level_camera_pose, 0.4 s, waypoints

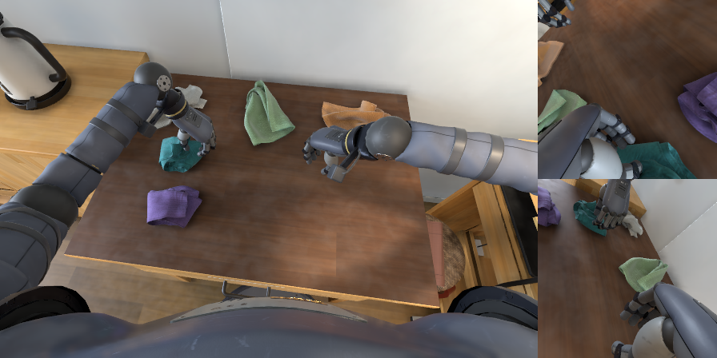R 121 554 335, 0 100 0, -67 0 75, 30, tips 15 25 125, 21 69 126, 4 69 126, -12 70 122, -27 72 109. L -206 602 413, -33 94 5, -93 -33 13, 23, tips 15 -28 125, 21 -65 125, 4 -65 125, -13 -66 122, -28 -68 109. Base. Head 0 62. Camera 1456, 0 88 47, 100 0 0
R530638334500600500433500575030t500500500i500500500m500500500r500500500l500500500 L448651353467594505407467513023t500500500i500500500m500500500r500500500l500500500 B500500500 E500500

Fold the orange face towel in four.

R530639334500600500433500575030 L465638350500600500400500497023i500499500m500499500r501500499
